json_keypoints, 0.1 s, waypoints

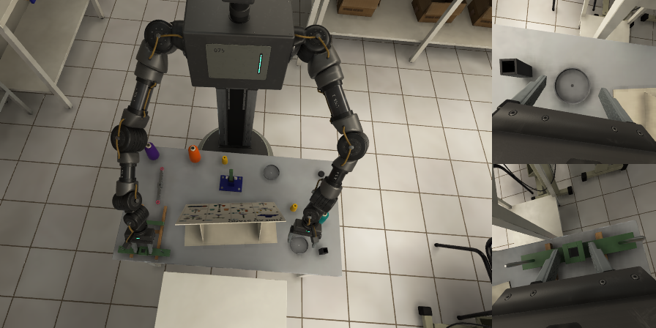R 705 -385 40, 50 -3 -86, -6 -100 0, 54. L 661 306 50, 46 -9 -88, -18 -98 0, 100. Base. Camera 871 -4 1388, -40 4 -92, -1 100 5
{"right": {"points": [644.4, -381.1, 144.1, 706.8, -348.1, 40.2, 702.4, -421.9, 40.4]}, "left": {"points": [605.8, 316.2, 156.0, 650.1, 246.5, 50.3, 672.3, 364.5, 50.0]}, "base": [0.0, 0.0, 0.000]}

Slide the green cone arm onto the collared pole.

{"right": {"points": [644.2, -382.7, 143.6, 705.7, -362.5, 40.1, 703.7, -407.4, 39.9]}, "left": {"points": [605.4, 317.2, 156.3, 649.2, 247.2, 50.5, 672.3, 364.9, 50.2]}, "base": [0.5, 0.0, 0.000]}
